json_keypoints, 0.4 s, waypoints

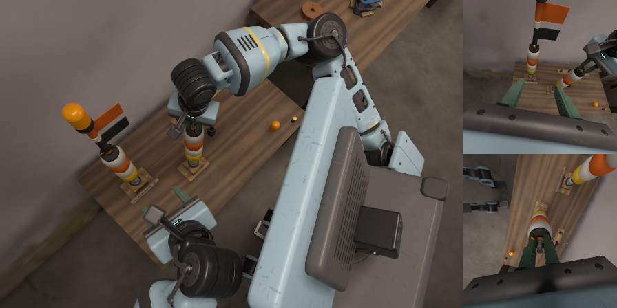R 534 -120 1013, 0 0 -100, 97 24 0, 16. L 482 101 1127, 63 -31 -71, -44 -90 0, 60. Base. Camera 390 144 1698, 3 -33 -94, -89 -44 13
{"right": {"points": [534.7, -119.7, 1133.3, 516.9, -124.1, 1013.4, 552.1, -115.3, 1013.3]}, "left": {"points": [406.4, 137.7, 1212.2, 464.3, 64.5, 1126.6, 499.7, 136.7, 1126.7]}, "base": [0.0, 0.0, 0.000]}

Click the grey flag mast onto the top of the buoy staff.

{"right": {"points": [534.1, -120.1, 1133.3, 501.5, -128.2, 1013.5, 565.8, -112.2, 1013.2]}, "base": [0.0, 0.1, 0.000]}
